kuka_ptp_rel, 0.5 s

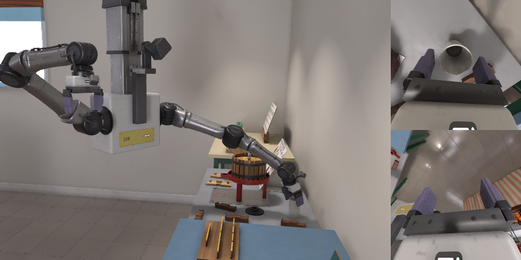R joints -1 125 19 102 129 -97 21, 381 -441 616, 0 0 -100, 0 -100 0, 94. L joints 70 39 -103 33 83 -54 68, 639 573 92, 14 31 -94, 91 -42 0, 82. Torso joints 388. Base. Camera 1415 -1019 749, -67 72 -18, 73 68 2

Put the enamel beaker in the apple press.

L: PTP_REL {A1 -1.03, A2 -1.57, A3 0.88, A4 -3.63, A5 1.11, A6 0.39, A7 -2.39}
L: GRIP(49.0)
